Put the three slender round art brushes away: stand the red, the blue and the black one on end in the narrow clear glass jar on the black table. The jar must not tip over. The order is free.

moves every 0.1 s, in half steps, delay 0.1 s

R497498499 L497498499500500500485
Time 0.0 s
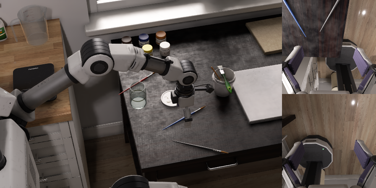C546 R553845415500600500521500402096e486749401 L527827536500600500521500402096e456740521

L510508497499506498500
L528524495500518494472
L549546495499530490500
L565562493498540486481
L573576491499546484500
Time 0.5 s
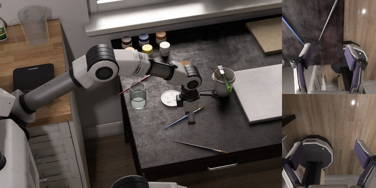C546 R553845414500600500521500402096e486749401 L537835535505600498501498400055e462750521

L572584489501546483481
L560590491501540483500
L546594491499532485500
L526586496499520490500
L508572498
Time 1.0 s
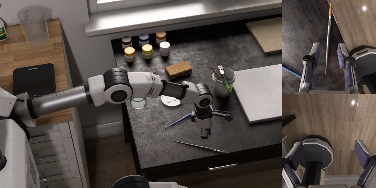C546 R553845415500600500521500402096e486749401 L551858533515599495470499405036e470776522

L498544501
L496516499
hold
hold
L496498499
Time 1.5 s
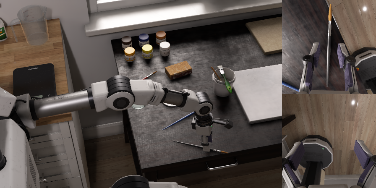C546 R553845414500600500521500402096e486749401 L551864533516599494469500405036e470781522

hold
hold
L493496498
L491496499
hold
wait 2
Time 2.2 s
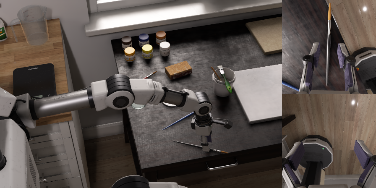C546 R553845414500600500521500402096e486749401 L551864533516599494469500405036e470779522

L497512499
L499524498
L497528499
L496520499
L496508499
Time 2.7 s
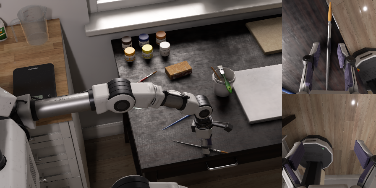C546 R553845415500600500521500402096e486749401 L551869533516599494469500405036e470784522

hold
hold
hold
L496500499500500500464
hold
hold
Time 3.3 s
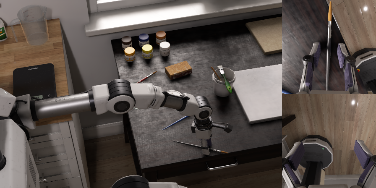C546 R553845414500600500521500402096e486749401 L551869533516599495469500405021e470785522

L496502499
hold
hold
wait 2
L496472499
L494442502499500498500
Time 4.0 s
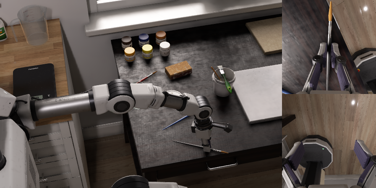C546 R553845415500600500521500402096e486749401 L551868533516599495469500405008e470783522

L485408518496502495500
L470394537492506494500
L459390554487508492500
L451396562484510489500
L446402566482510483500
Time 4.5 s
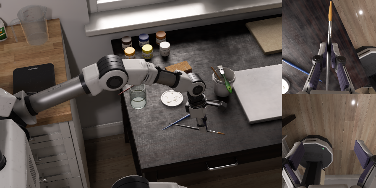C546 R553845414500600500521500402096e486749401 L544843543523596486465495407008e462757531

L440406568483510480500
L433412570481510475500
L429420574480510471500
L424432575476510466500
L420438577476508459500
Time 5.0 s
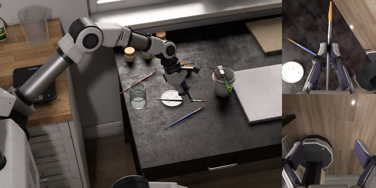C546 R553845415500600500521500402096e486749401 L527822561543584467454489412008e438738555

L414446577474508454500
L411450575476508451500
L412458571474506447500
L412462565476504445500
L413470556476502445500
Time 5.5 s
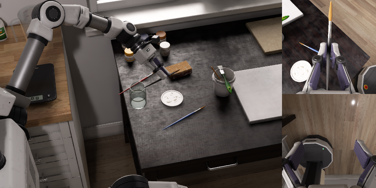C546 R552845415500600500521500402096e486749401 L505810580572548449445493417008e400746585

L421476547476500447500
L438484535481500456500
L455488523487500466500
L474494511492500482500
hold
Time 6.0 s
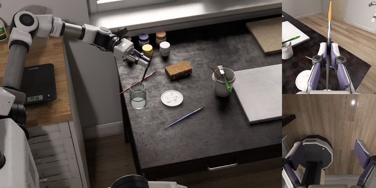C546 R552845415500600500521500402096e486749400 L492807589582513444444500417008e378769597

hold
hold
L495496497
hold
L493506498
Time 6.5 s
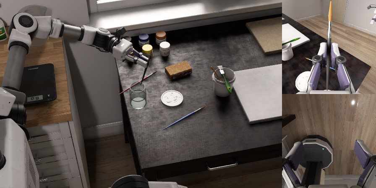C546 R553845415500600500521500402096e486749401 L492807589582512444444500417008e377769597

L490522501
L485538505
L481552506503500501500
L481560506
L481562506
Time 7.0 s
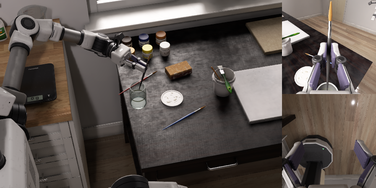C546 R552845415500600500521500402096e486749401 L489818591582513445444500417008e379773597

L481562506
L482562508
L482558508
L485550505
L489536504
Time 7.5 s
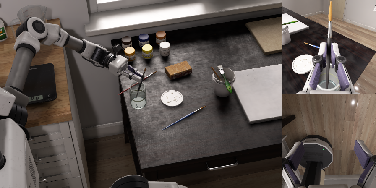C546 R553845415500600500521500402096e486749401 L485834593582513445444500417008e386775597

L490526501
L494514500
hold
hold
hold
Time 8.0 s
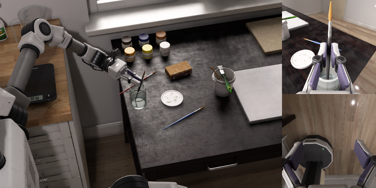C546 R552845415500600500521500402096e486749401 L484838594582513445444500417008e390775597

L496500499500500500528
hold
hold
hold
L493494498
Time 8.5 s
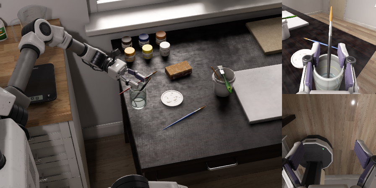C546 R553845415500600500521500402096e486749401 L484838594582513445444500417036e390775597

L475492512
L457490529499498503500
L465484547497496516500
L485478557494490533500
R499500498 L505482561495484548500
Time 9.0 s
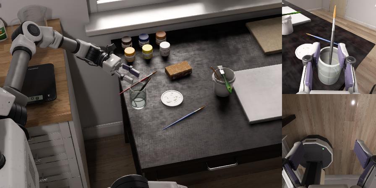C546 R552845415500600500521500402096e486749400 L478836603582521447447492415036e377780598

L515490560495480554500
L519498553495478556500
L520502548495476556500
R497498497 L519506544497474556500
L516510541500472557500
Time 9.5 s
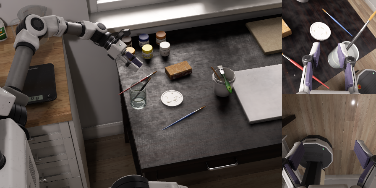C546 R553845415500600500521500402096e486749401 L483836618572557460475468409036e389768596

L516514537502470556500
L516516535501468554500
L512518532502468552500
L509522529505466553500
L507524523509464552500
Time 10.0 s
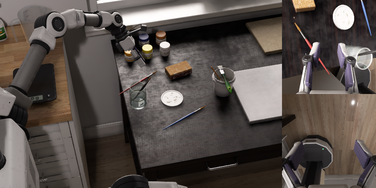C546 R553845415500600500521500402096e486749400 L487841628545586478517467407036e410762589

L506526517510464549500
L502532514511464547500
L497540511511462547500
L496560508512464544500
L494576502512468538500
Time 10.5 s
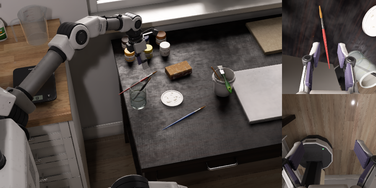C546 R552845415500600500521500402096e486749401 L487851633510599495556491418036e430771581

L495578497510480524500
L497562497
L497534497
L494510496
hold
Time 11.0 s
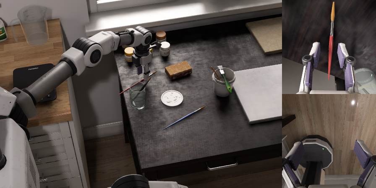C546 R552845415500600500521500402096e486749401 L487865633499600500564500423036e437783578

hold
hold
hold
L498496494
hold
L498494494
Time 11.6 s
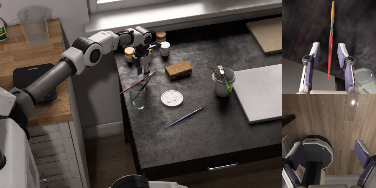C546 R552845415500600500521500402096e486749400 L487865633499600500564500423036e437783578

hold
hold
hold
L498510494
L500522494
L500526494
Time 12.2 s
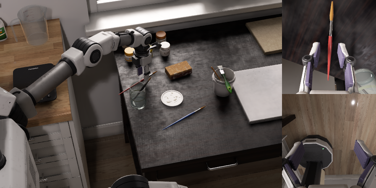C546 R552845415500600500521500402096e486749400 L488867633499600500564500423036e438785578

L498518494
L496508495
hold
L495498497500500500464
hold
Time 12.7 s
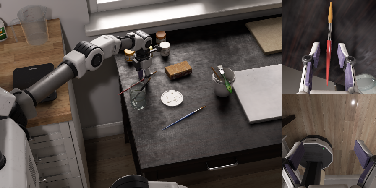C546 R552845415500600500521500402096e486749400 L488870632500600500564500423035e438787577

hold
hold
hold
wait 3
L496470495
L497440497501502496500
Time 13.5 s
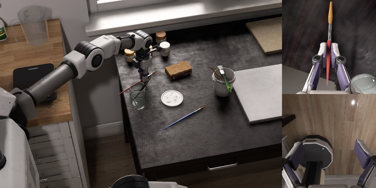C546 R552845415500600500521500402096e486749401 L488870632499600500564500423008e438786577

L499410503500512481500
R497498497 L501400508498526469500
L506402504497534459500
L511414496498538454500
L515420487501538451500
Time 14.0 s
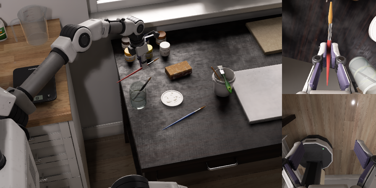C546 R552845415500600500521500402096e486749400 L489848634523597497546486412008e423764584

L517418480501538451500
L512414473502536449500
L510412465502536449500
L505410456500536449500
L501412451500536449500
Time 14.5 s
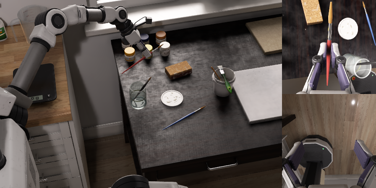C546 R552845415500600500521500402096e486749400 L493827628560579485506477403008e401756589

L498414444500536448500
L495420439500536448500
L488428432500536448500
L483440428500534448500
L476462421497532446500
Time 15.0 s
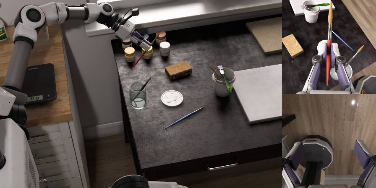C546 R552845415500600500521500402096e486749401 L493807613581546463467485407008e382760594

L474484420496530449500
L473502429496526457500
L473508444496520470500
L481508466499510484500
L489502485500504494500
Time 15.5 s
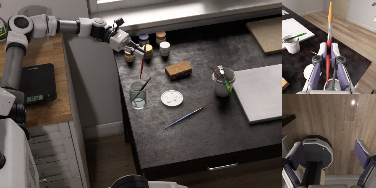C546 R553845415500600500521500402096e486749401 L488805597582515445445499417008e372774598

hold
hold
hold
hold
L492498496
L492498496
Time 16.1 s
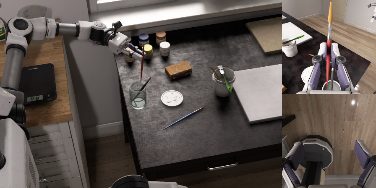C546 R552845415500600500521500402096e486749401 L487805596582514444444500417008e372775598

L492498496
hold
hold
hold
L491512499
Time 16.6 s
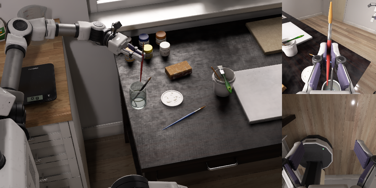C546 R552845415500600500521500402096e486749401 L487806596582514444444500417008e372775598

L490530501
L488548502
L490556501501500502500
L489562499
L490562501
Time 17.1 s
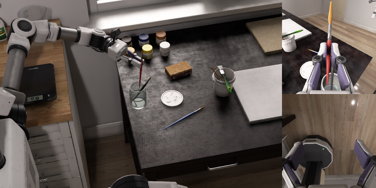C546 R552845415500600500521500402096e486749401 L485818597582514444444500417008e376775598

L490562501
L490560501
L492552501
L492542501
L493530498
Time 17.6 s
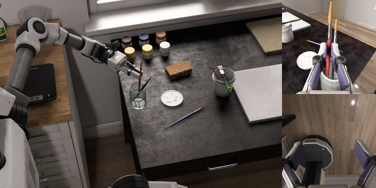C546 R553845415500600500521500402096e486749401 L484834598582514444444500417008e387775597

L493520498
L497508497
hold
hold
hold
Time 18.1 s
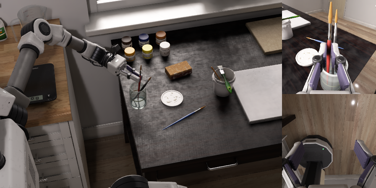C546 R552845415500600500521500402096e486749401 L483836598582514444444500417008e389775597

L497500499500500500528
hold
hold
L497494497
hold
hold
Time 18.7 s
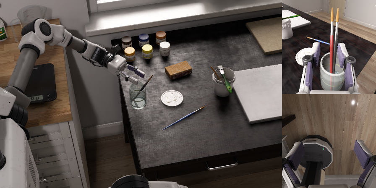C546 R553845415500600500521500402096e486749401 L483837599582514444444500417036e389775597

L484494507
L461490523
L469482535500496513500
L507470540498488532500
L551458534497478547500
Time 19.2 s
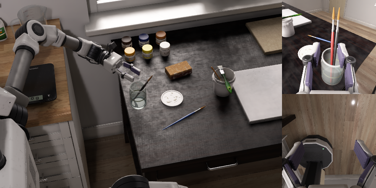C546 R552845415500600500521500402096e486749400 L479835604582519446446496416036e381777598

L578456521497474554500
L585458504499472555500
L588460492501470554500
L588464480501468554500
L583472464500468552500
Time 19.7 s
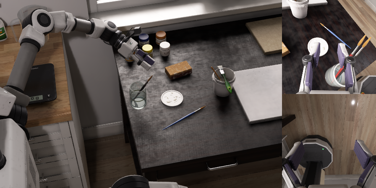C546 R553845415500600500521500402096e486749401 L499825608575556464474475407036e402755589

L579478451502468552500
L574486444503468549500
L570496437505468547500
L568508431507464546500
L564530433509462546500
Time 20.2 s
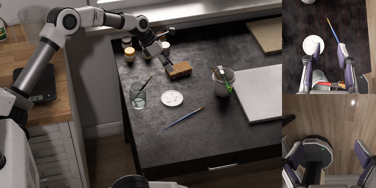C546 R553845415500600500520500402096e486749401 L520822595549585484513474404036e431743567

L560558434512462542500
L553586443512464536500
L543604452511468528500
L531612465511474520500
L522616472511478513500
